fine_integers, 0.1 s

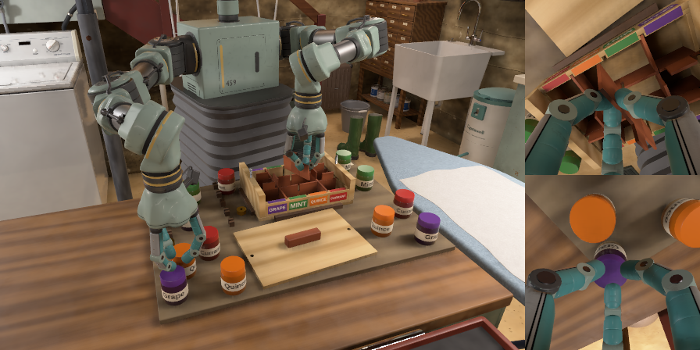R 623 -433 101, -1 1 -100, 99 16 0, 18, tips 0 -17 147, 15 9 146, -15 9 147. L 500 -54 128, 0 0 -100, -23 -97 0, 0, tips 0 11 146, 4 -3 145, -5 -3 145. Base. Camera 1157 -578 549, -75 46 -47, 53 85 -1
62258,-43285,10116,-20282,-23822,-73,1841,0,-1733,14664,1459,911,14635,-1463,882,14652,49984,-5433,12839,-31170,3681,4,0,0,1060,14560,413,-298,14511,-542,-313,14493,0,0,0

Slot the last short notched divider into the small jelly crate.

63115,-44703,10021,-20889,-23469,-44,1874,0,-1730,14668,1400,897,14608,-1465,873,14636,49991,-5396,12858,-31181,3691,24,3861,0,-1799,12544,-2751,1612,11251,2797,1662,11203,-1,7,-2
